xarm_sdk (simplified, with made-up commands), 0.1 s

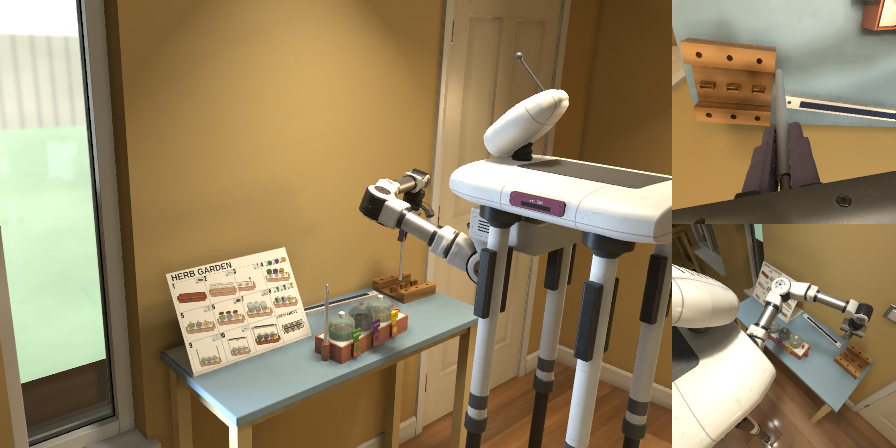R 746 -188 253, 21 7 -98, -31 95 0, 11. Base. Camera -710 1349 900, 74 -62 -28, -64 -77 3
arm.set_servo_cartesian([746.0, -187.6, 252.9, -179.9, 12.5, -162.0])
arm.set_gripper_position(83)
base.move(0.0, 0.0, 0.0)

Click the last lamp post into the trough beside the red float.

arm.set_servo_cartesian([708.3, -146.6, 252.0, -180.1, 11.9, -159.0])
arm.set_gripper_position(0)
base.move(-0.1, 0.1, 0.0)
